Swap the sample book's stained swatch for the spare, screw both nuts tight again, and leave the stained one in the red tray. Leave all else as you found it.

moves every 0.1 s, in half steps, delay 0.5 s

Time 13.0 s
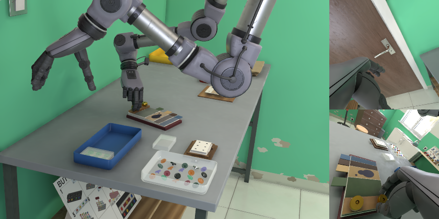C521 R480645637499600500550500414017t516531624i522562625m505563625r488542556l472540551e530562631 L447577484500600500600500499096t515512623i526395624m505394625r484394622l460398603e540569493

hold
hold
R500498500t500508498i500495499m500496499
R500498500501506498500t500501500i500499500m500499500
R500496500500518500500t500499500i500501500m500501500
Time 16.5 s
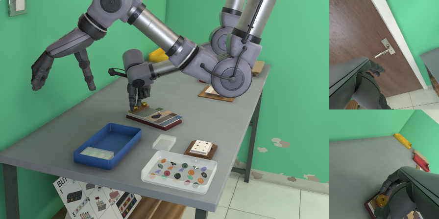C521 R479644636499600499537501593035t515522624i523572626m505572625r489540566l473537559e547570602 L447577484500600500600500499096t515512623i526395624m505394625r484394622l460398603e540569493

R500496500499540497500
hold
hold
R500500500i500499500
R500504500t500503500i500495500m500496500
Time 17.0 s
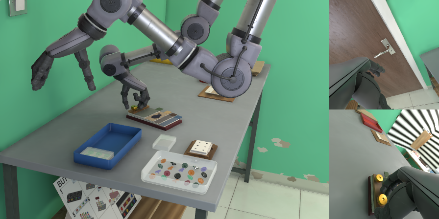C521 R479644637499600501597501526035t515522624i523572626m505572625r489540566l473537559e526562610 L447577484500600500600500499096t515512623i526395624m505394625r484394622l460398603e540569493

R499506497t500504500i499494500m500495500
R498504499t500504500i499494500m500495500
Rt500504500i499494500m500495500
Ri500499500m500495500
Rt500503501m500495500
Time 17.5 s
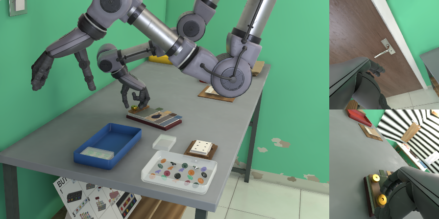C521 R479644637500600500598500522034t515522624i523570626m505572625r489540566l473537559e524562611 L447577484500600500600500499096t515512623i526395624m505394625r484394622l460398603e540568493

Rt500504500m500497499
Rt500504500m500500499
Rt500505500
R498500499t500501500i500498500m500499500
Rt500504499i500495499m500495499r500500499
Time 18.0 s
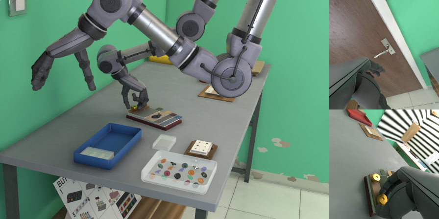C521 R479645637500600500598500522023t515527624i522565626m505565626r489540566l473537559e524562611 L447577484500600500600500499096t515512623i526395624m505394625r484394622l460398603e540568493

R500500500500494500500t501508497i499493498m500493498r500500497l500500498
R500500500500456500500t501509497m500493497
R498500499500414500500t501511497i499493498m500493498r500500497l500500497
R499500497500392500500r500500497
R501500498500388500500t500513496i499493498m500493498l500500498
R501500498502388501500t500514496i499492498m500493497r500500497l500500498
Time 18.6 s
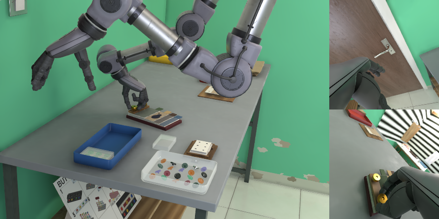C521 R479645637500600500597500524018t515531624i522564626m505564625r489540565l473537559e524562611 L447577484500600500600500499096t515512623i526395624m505394625r484394622l460398603e540568493

R501500498502388501500r500501497l500500498
R503500499499386502500l500500498
R502500501499384502500
R502500501501388503500r500501498l500501498
R502500501501388503500
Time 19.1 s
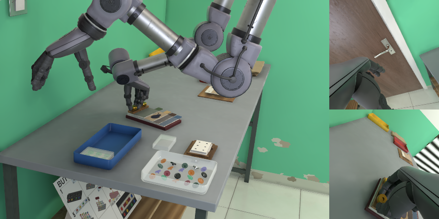C521 R479645636501600499541500591017t515531624i522564625m505563625r489540560l473537555e544569602 L447577484500600500600500499096t515512623i526395624m505394625r484394622l460398603e540568493

R502500501499390502500
R504498502499390502500
R504498502499394502500r500501499l500501499
R504500502499398502500
R501500503499398502500
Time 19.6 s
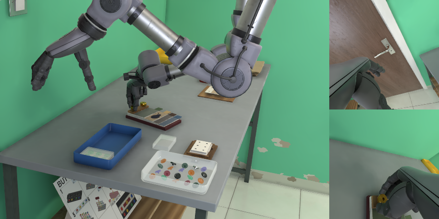C521 R479645636501600500444501583017t515531624i522563625m505563625r488542557l473538553e570572605 L447577484500600500600500499096t515512623i526395624m505394625r484394622l460398603e540568493

R501500503497400501500
R501498503497396501500
R501498503498390499500
R501500503496388498500
R501498503496388498500
